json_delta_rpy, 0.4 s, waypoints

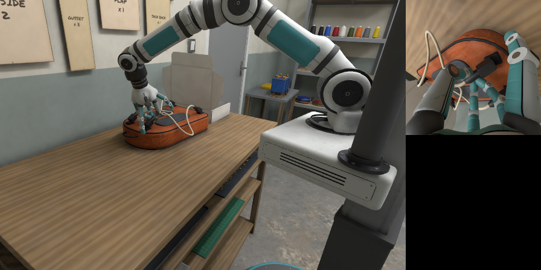R 675 212 128, 7 -36 -93, 98 20 0, 12, tips 0 -15 146, 89 -29 145, 5 12 144, -7 12 145, -89 -29 145. Base. Camera -123 714 452, 65 -65 -39, -69 -72 5

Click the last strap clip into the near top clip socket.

{"arm": {"position": {"x": 0.2, "y": 0.7, "z": -0.2}, "rotation": {"roll": 0.0, "pitch": -0.2, "yaw": 0.0}, "grip": 0.11, "thumb": {"thumb_x": 0.0, "thumb_y": -3.4, "thumb_z": 0.2}, "index": {"index_x": 1.2, "index_y": 0.1, "index_z": -0.5}, "middle": {"middle_x": 2.1, "middle_y": 3.3, "middle_z": 0.1}, "ring": {"ring_x": -2.3, "ring_y": 2.5, "ring_z": 0.2}, "little": {"little_x": -1.5, "little_y": -0.6, "little_z": -0.5}}, "base": {"forward": -0.1, "left": -0.6, "turn_left": 0.0}}
